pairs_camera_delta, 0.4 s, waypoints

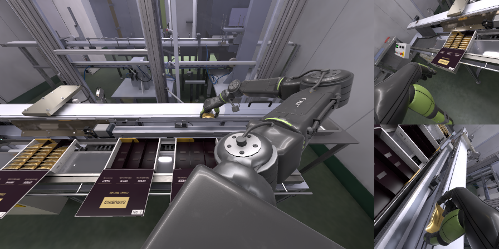R 126 -48 737, -1 55 84, -100 0 -1, 46, tips 15 5 124, 15 89 125, 6 43 74, -10 40 66, -22 39 60. L -497 223 150, 0 71 71, 83 40 -40, 96, tips 15 12 123, 21 -106 124, 4 -106 125, -13 -107 122, -28 -104 102. Base. Head -56 45. Camera 624, 0 -71 -71

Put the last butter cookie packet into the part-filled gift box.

R: position x=+0 y=-6 z=-6 rotation rx=+0.0 ry=+0.7 rz=+0.0 grip=-16 thumb thumb_x=+0 thumb_y=+5 thumb_z=+0 index index_x=+0 index_y=-5 index_z=+0 middle middle_x=+0 middle_y=+0 middle_z=-5 ring ring_x=+0 ring_y=+0 ring_z=-5 little little_x=+1 little_y=+0 little_z=-3 | L: position x=+0 y=+0 z=+0 rotation rx=+0.1 ry=+0.0 rz=+0.0 | base forward=+0 left=+0 turn_left=-0.1 | head pan=+0.2 tilt=+0.0
